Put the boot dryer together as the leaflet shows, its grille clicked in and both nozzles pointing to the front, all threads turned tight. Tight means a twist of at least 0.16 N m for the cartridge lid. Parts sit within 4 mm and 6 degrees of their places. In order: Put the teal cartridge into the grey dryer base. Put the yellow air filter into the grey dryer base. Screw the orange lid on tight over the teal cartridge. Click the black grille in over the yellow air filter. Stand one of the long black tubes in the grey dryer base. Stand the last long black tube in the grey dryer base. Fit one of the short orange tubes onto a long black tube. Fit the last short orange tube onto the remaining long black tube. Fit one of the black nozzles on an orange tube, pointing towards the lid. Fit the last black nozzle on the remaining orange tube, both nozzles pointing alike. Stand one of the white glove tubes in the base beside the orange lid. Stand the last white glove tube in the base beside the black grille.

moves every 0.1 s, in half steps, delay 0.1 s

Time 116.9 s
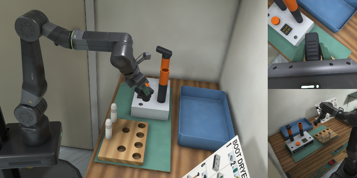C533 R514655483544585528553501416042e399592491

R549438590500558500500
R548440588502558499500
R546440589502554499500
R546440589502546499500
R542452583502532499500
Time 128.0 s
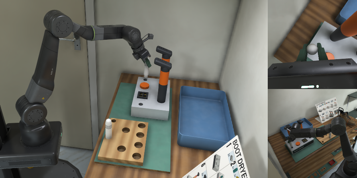C533 R523675574544586525549500413027e416600520

hold
hold
hold
R496510498499500498500
R494522499
R496522501
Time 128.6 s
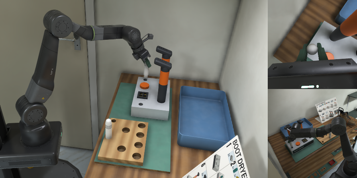C533 R522675574544586525549499413027e416600520

R497518499
R499518498
R499518498
R498516497
R498514497
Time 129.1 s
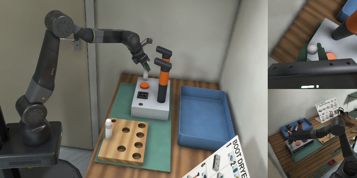C533 R522681574545586525549499413027e417601521

R498510497
R498506497
R498502497
hold
hold
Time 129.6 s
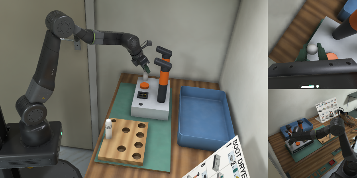C533 R522684574545586525549499413027e418601522

R499500498498500501514
hold
hold
R498500497
hold
hold
